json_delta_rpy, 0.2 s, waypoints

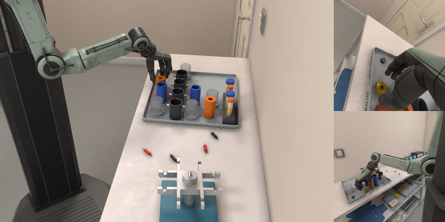R 123 503 56, 13 5 -99, -40 91 0, 49, tips 19 22 149, 31 90 150, 8 91 149, -13 48 80. Base. Camera 1317 -233 883, -68 44 -58, 54 84 0

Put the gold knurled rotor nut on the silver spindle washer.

{"arm": {"position": {"x": 1.1, "y": -0.7, "z": -14.9}, "rotation": {"roll": 0.1, "pitch": 0.0, "yaw": -0.4}, "grip": 0.39, "thumb": {"thumb_x": 0.0, "thumb_y": 3.8, "thumb_z": -0.5}, "index": {"index_x": 0.0, "index_y": -2.9, "index_z": -0.5}, "middle": {"middle_x": 0.0, "middle_y": -2.2, "middle_z": -0.5}, "ring": {"ring_x": 0.0, "ring_y": 0.5, "ring_z": 0.4}}, "base": {"forward": 0.2, "left": 0.0, "turn_left": 0.0}}
